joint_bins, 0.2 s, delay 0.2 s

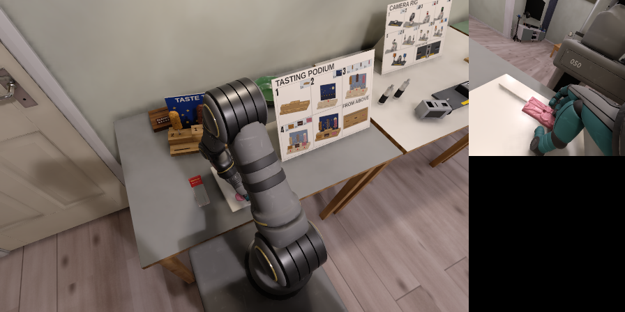R joints -8 41 -2 117 -14 62 -159, 302 -46 9, 2 -34 -94, -100 -5 0, 29, tips 13 11 90, 13 67 91, 5 37 62. Torso joints 541. Base. Head -23 55. Camera 6 131 722, 52 -22 -82, -39 -92 0

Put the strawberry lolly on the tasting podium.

128 128 128 128 128 128 128 64 128 128 128 128 126 128 128 128 128 128 128 128 128 128 128
